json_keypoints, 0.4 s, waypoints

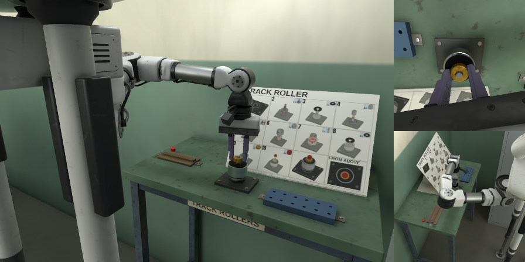R 605 -163 90, 1 -1 -100, -23 97 -1, 28. Base. Camera -85 -439 387, 82 50 -29, 52 -85 0
{"arm": {"points": [604.3, -162.1, 209.9, 610.4, -186.3, 90.0, 599.5, -139.3, 89.7]}, "base": [0.0, 0.0, 0.000]}

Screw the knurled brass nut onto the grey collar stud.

{"arm": {"points": [604.4, -162.5, 209.1, 592.5, -176.1, 89.0, 618.6, -149.4, 89.2]}, "base": [-0.6, 0.3, 0.000]}
